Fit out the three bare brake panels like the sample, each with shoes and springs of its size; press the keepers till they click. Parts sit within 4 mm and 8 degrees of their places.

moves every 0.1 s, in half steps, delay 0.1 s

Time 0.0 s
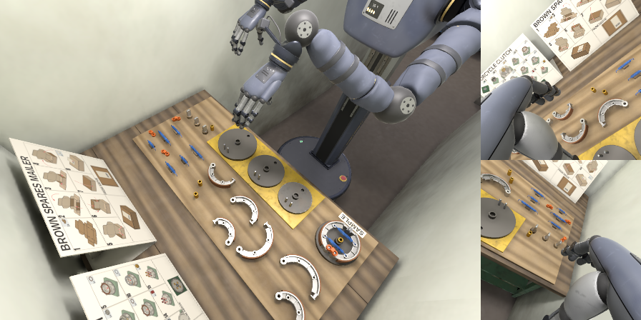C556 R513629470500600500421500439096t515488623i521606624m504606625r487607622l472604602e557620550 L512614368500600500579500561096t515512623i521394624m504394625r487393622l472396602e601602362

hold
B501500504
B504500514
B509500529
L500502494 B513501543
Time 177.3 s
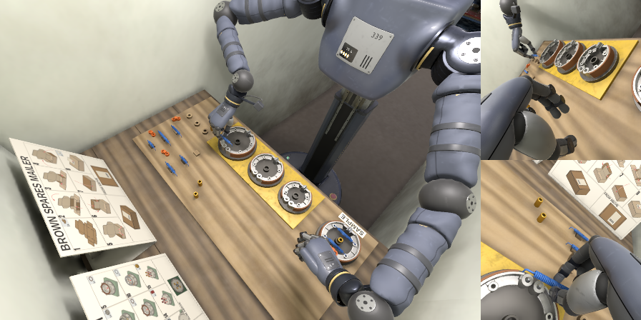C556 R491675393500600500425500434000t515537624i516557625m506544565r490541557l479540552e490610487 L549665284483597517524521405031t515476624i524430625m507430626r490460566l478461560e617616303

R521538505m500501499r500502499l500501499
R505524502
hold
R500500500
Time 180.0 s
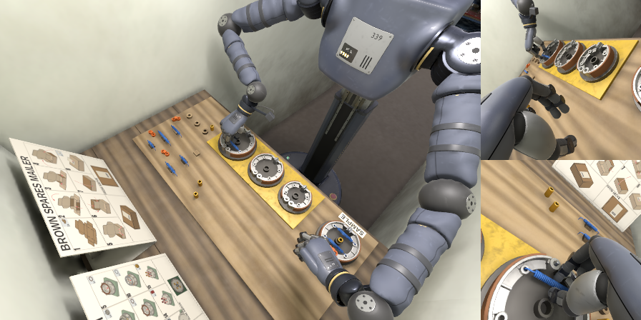C556 R497685394494600499422494438002t515534624i516558625m507545562r490543556l478542551e493618485 L549665284483597517524521405031t515476624i524430625m507430626r490460566l478461560e617617303

Rt500498500i499502500m500499503r500499502l500499502
Ri499502500m500499504r500499504l500499503
Rt500498500m500499508r500497505l501497504
Rr500499506l501498505
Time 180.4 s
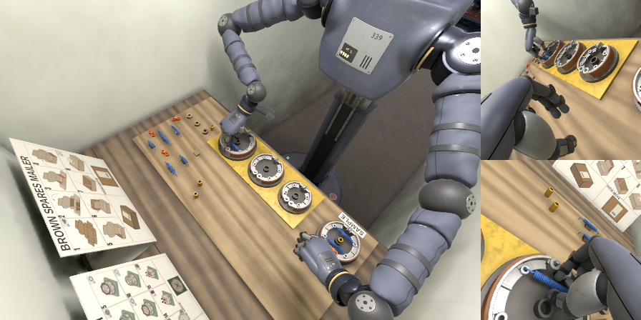C556 R497685394494600499422494438006t515532624i516561625m507544565r490542558l478541552e493618485 L549665284483597517524521405031t515476624i524430625m507430626r490460566l478461560e617617303

R500488500m500500504l500500503
R500470500m500500502r500500504l500500503
R483456494m500500502
R452456482501500497500r500500502l500500502e481466495
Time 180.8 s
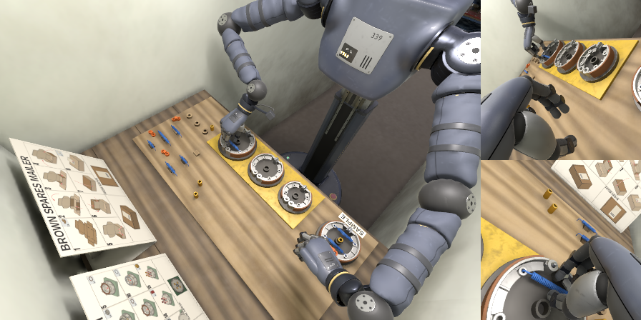C556 R497682394494600499422494438007t515531624i515563625m507544571r490541564l478540557e493617485 L549665284483597517524521405031t515476624i524430625m507430626r490460566l478461560e617617303

R424466472m499500502
R407484466501498497500m499500502r500500501l501500502
R399496462501498497500
R397498461501498497500m500500501
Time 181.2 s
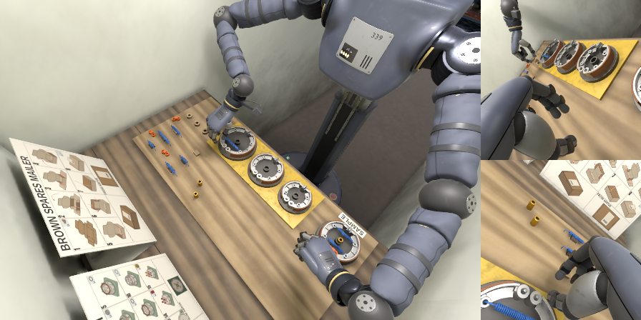C556 R483675389495600499422496437007t515531624i515563625m506543573r490541566l478539559e489611483 L549665284483597517524521405031t515476624i524430625m507430626r490460566l478461560e617616303

R397498463499498498500e485486467
R397500463499498498500
R397500463499498498500
R397500461501498497500
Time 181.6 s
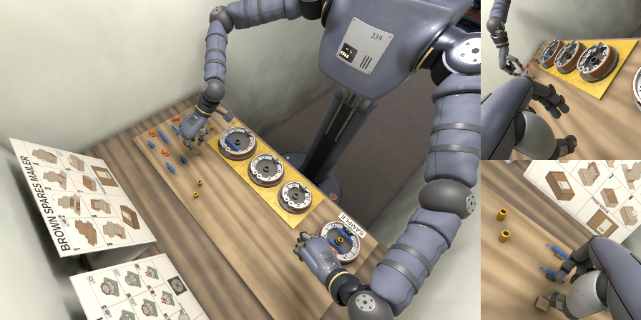C556 R460675381498600500423498436007t515531624i515563625m506543574r490540566l479539560e486609476 L549665284483597517524521405031t515476624i524430625m507430626r490460566l478461560e617617303

R404506465
R417516470499498498500
R440526479
R468534489500500500500
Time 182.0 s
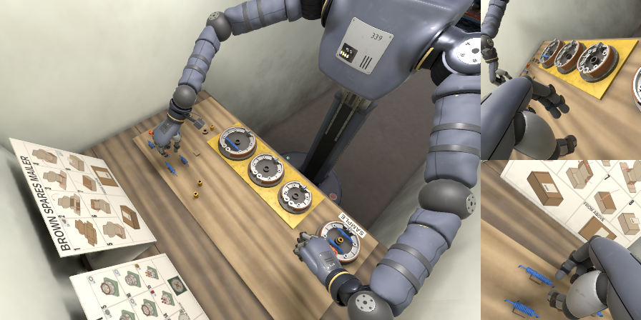C556 R440677374500600500424500435007t515531624i515563625m506543574r490540566l479539560e484609464 L549665284483597517524521405031t515476624i524430625m507430626r490460566l478461560e617617303

R490530497e503506481
R499516503
hold
hold
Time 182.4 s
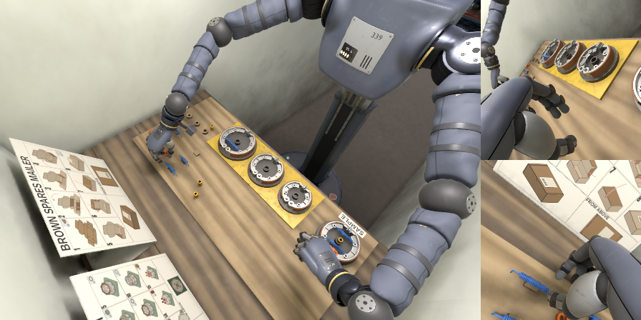C556 R435682372500600500424500435007t515531624i515563625m506543574r490540566l479539560e485610459 L549665284483597517524521405031t515476624i524430625m507430626r490460566l478461560e617616303

hold
R507512491t500498500i500502500
R512524482
R514528481500498500500
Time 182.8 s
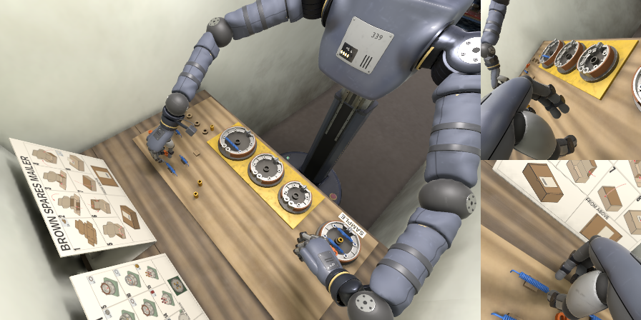C556 R436683372500600500424500435007t515531624i516563625m506543574r490540566l479539560e485611458 L549665284483597517524521405031t515476624i524430625m507430626r490460566l478461560e617616303

R510526487
R508526493
R505524496
R501520497
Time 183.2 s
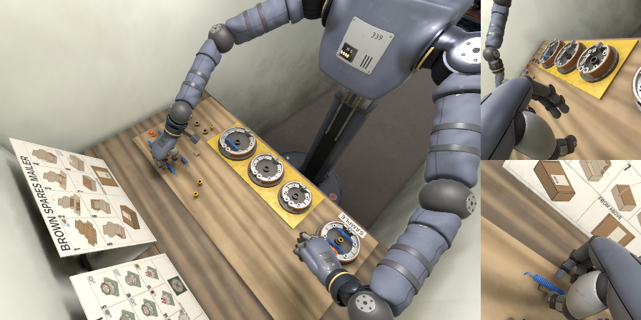C556 R438689369500600500425500434010t515529624i516564625m506544574r490540566l479539560e487614455 L549665284483597517524521405031t515476624i524430625m507430626r490460566l478461560e617616303

R501516497
hold
hold
hold
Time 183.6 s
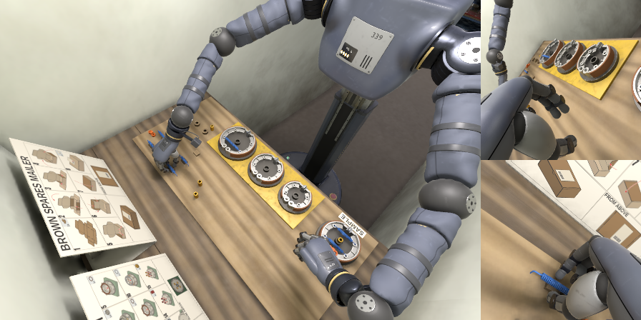C556 R438693368500600500425500434010t515529624i516564625m506544574r490540566l479539560e487616453 L549665284483597517524521405031t515476624i524430625m507430626r490460566l478461560e617616303

hold
Rt500504500i500496500
hold
Rt500504500i500495500
Rt500503500i500495500
